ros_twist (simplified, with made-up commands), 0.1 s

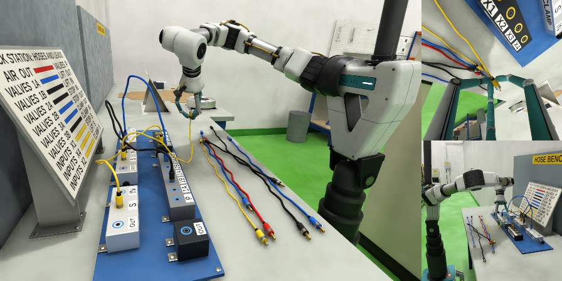R 485 -341 124, -14 -50 -85, 28 -85 45, 7, tips 0 -7 197, 13 9 199, -6 0 197. Base. Camera 682 523 354, -29 -89 -35, -96 29 6

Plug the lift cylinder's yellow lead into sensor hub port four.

twist: {linear: {x: 0.060, y: -0.012, z: 0.136}, angular: {x: 0.94, y: -0.32, z: -0.21}}
gripper: {position: 0.000}
thumb: {thumb_x: 0.000, thumb_y: 0.000, thumb_z: 0.000}
index: {index_x: 0.000, index_y: 0.000, index_z: 0.000}
middle: {middle_x: 0.000, middle_y: 0.000, middle_z: 0.000}
cmd_vel: {linear: {x: 0.000, y: 0.000}, angular: {z: 0.00}}
